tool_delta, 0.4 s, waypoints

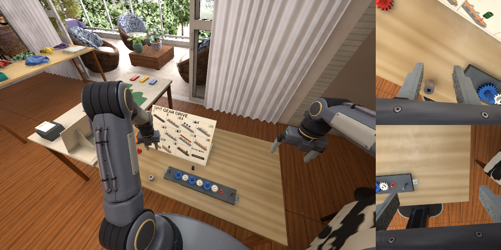R 400 476 312, 0 100 0, 94 0 -35, 110. L -205 666 481, 0 100 0, 100 0 7, 40. Base. Camera 1598, 0 71 71, 100 0 0

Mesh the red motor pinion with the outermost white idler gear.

R500499500 L578382563500500501500 B500500500
